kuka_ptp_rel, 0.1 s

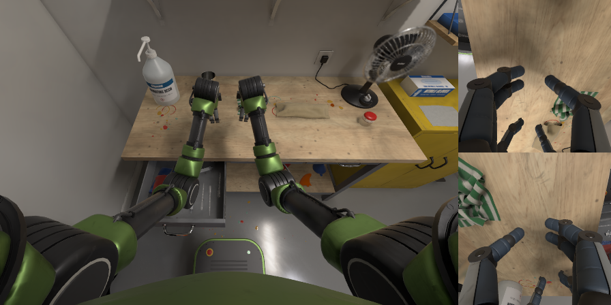R joints -16 32 91 -14 -80 -158, 694 -71 1032, 10 6 -99, -99 14 -9, 30, tips 0 -24 145, 12 23 147, -12 23 147. L joints -16 31 94 -12 -81 -161, 683 66 1032, 9 -6 -99, 99 8 9, 30, tips 0 24 146, 12 -23 146, -12 -23 147. Torso joints 647. Base. Head 0 58. Camera 106 -2 1638, 53 0 -85, 0 -100 0

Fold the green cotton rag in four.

R: GRIP(30.0)
L: GRIP(29.9)
SET_base({forward 14.1, left -21.1, turn_left 0.00})
